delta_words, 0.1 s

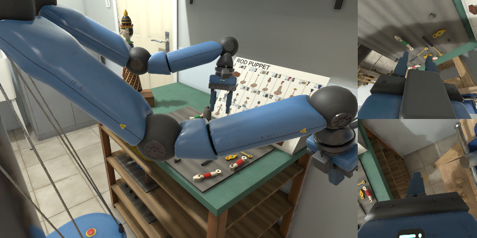R 361 371 433, 42 88 21, 44 0 -90, 0. L 153 375 819, -8 97 -25, 95 0 -32, 47. Base. Camera 520, 0 45 89, 100 0 0

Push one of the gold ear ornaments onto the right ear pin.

R left 1 down 20 L left 1 down 20 B500500500
